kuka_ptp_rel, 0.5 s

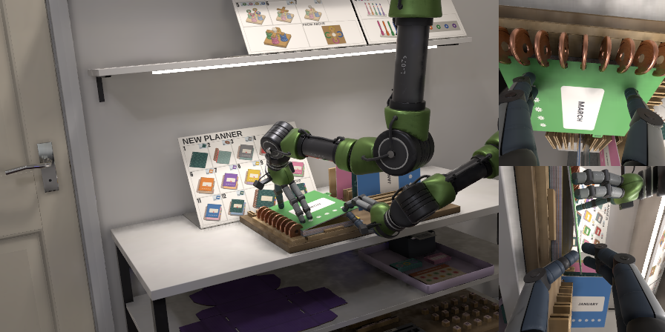R joints -82 7 64 -55 -70 87, 359 195 857, 99 17 2, -4 15 99, 5, tips 0 -13 145, 12 8 146, -12 9 146. L joints 22 -2 99 29 -67 156, 489 299 850, -2 -26 -97, 100 -5 -1, 126, tips 0 75 145, 12 -75 147, -12 -74 146. Torso joints 696. Base. Camera -796 1016 1295, 89 -41 -21, -43 -90 -8

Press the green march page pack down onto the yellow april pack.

R: PTP_REL {A1 -1.84, A2 -5.74, A3 13.14, A4 -4.05, A5 -5.85, A6 -9.89}
R: GRIP(4.6)
R: SET_thumb({thumb_x 0.0, thumb_y -0.8, thumb_z 1.0})
R: SET_index({index_x 0.0, index_y 2.9, index_z 0.0})
R: SET_middle({middle_x 0.0, middle_y 1.9, middle_z 0.0})
L: PTP_REL {A1 -1.04, A2 -0.08, A3 1.37, A4 -0.09, A5 -1.51, A6 0.27}
L: SET_thumb({thumb_x 0.0, thumb_y 1.4, thumb_z -0.2})
